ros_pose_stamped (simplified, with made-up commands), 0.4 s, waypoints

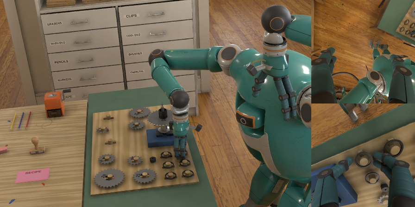R 329 -189 26, 1 2 -100, 63 78 2, 48, tips 0 -33 145, 12 32 146, -12 32 146. L 302 320 470, 0 0 -100, 0 -100 0, 126, tips 0 75 145, 12 -74 147, -12 -74 147. Base. Camera 1024 1226 1092, -34 -81 -47, -90 42 -7
right_pose: {position: {x: 0.3289, y: -0.1894, z: 0.0262}, orientation: {x: 0.333, y: 0.943, z: 0.012, w: 0.003}}
right_gripper: {position: 0.0482}
right_thumb: {thumb_x: 0.0000, thumb_y: -0.0332, thumb_z: 0.1454}
right_index: {index_x: 0.0115, index_y: 0.0320, index_z: 0.1464}
right_middle: {middle_x: -0.0115, middle_y: 0.0323, middle_z: 0.1465}
left_pose: {position: {x: 0.3020, y: 0.3197, z: 0.4697}, orientation: {x: -1.000, y: 0.000, z: 0.000, w: 0.001}}
left_gripper: {position: 0.1261}
left_thumb: {thumb_x: 0.0000, thumb_y: 0.0751, thumb_z: 0.1454}
left_index: {index_x: 0.0115, index_y: -0.0741, index_z: 0.1465}
left_middle: {middle_x: -0.0115, middle_y: -0.0741, middle_z: 0.1465}
base: {forward: 0.0000, left: 0.0000, turn_left: 0.000}

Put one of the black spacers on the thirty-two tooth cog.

right_pose: {position: {x: 0.3291, y: -0.1895, z: 0.0273}, orientation: {x: 0.334, y: 0.943, z: 0.014, w: 0.004}}
right_gripper: {position: 0.0428}
right_thumb: {thumb_x: 0.0000, thumb_y: -0.0302, thumb_z: 0.1454}
right_index: {index_x: 0.0115, index_y: 0.0300, index_z: 0.1464}
right_middle: {middle_x: -0.0115, middle_y: 0.0303, middle_z: 0.1465}
left_pose: {position: {x: 0.3022, y: 0.3198, z: 0.4700}, orientation: {x: -1.000, y: 0.000, z: -0.001, w: 0.001}}
base: {forward: 0.0000, left: -0.0002, turn_left: 0.000}
